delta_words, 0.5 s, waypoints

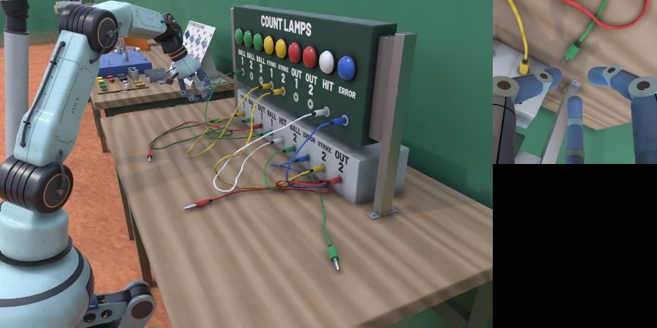R -161 374 1324, 41 91 10, -37 7 93, 32, tips 0 -24 147, 21 12 146, -20 12 146. Base. Camera 473, -1 43 90, 100 3 0

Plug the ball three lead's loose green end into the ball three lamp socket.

R right 23 down 58 away 10 tipaway 0 close 1t500500500i500500500m500500500 B500500499
